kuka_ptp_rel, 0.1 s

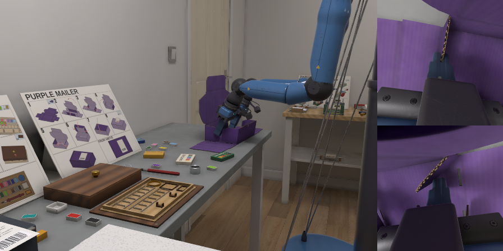R joints -13 2 90 8 -68 19, 515 -83 34, 36 22 -91, -9 -96 -27, 0. L joints -15 -1 95 -4 -69 10, 514 118 48, 43 -4 -90, -10 -100 0, 2. Torso joints 762. Base. Camera 20 1516 361, 41 -89 -19, -91 -41 0

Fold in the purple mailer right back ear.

R: PTP_REL {A1 -0.62, A2 0.53, A3 -0.73, A4 -0.93, A5 0.86, A6 0.91}
R: GRIP(0.2)
L: GRIP(0.0)
